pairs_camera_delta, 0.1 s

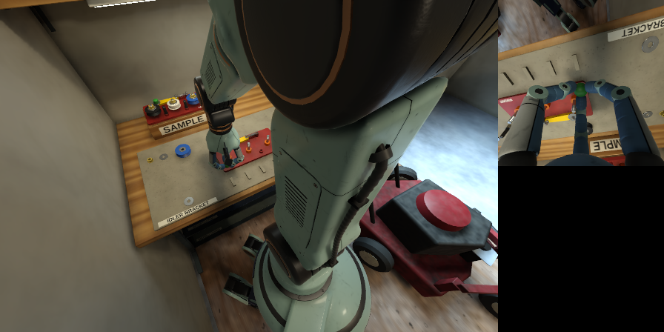R -73 -10 606, 0 60 80, -96 -22 16, 14, tips 0 -16 145, 13 8 145, -12 7 145. Base. Camera 574, 0 -60 -80

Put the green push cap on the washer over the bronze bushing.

position x=-5 y=-49 z=+25 rotation rx=+0.0 ry=+4.0 rz=+4.5 grip=-14 thumb thumb_x=+0 thumb_y=+10 thumb_z=-5 index index_x=-13 index_y=-8 index_z=-8 middle middle_x=+12 middle_y=-7 middle_z=-7 | base forward=+0 left=+0 turn_left=+0.0
